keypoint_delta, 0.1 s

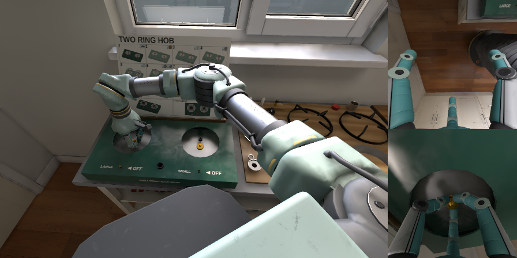R -228 518 391, 0 100 0, -80 0 -60, 16, tips 0 -15 146, 15 1 145, -14 12 146. L -502 271 119, 0 100 0, 90 0 43, 142, tips 0 82 147, 71 -41 147, -71 -41 147. Base. Head -25 49. Camera 556, 0 75 66, 100 0 0

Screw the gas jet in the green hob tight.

R499498499496501499503501504t500499500i501500500m499500500 L500500500500501500500500500 B500500500
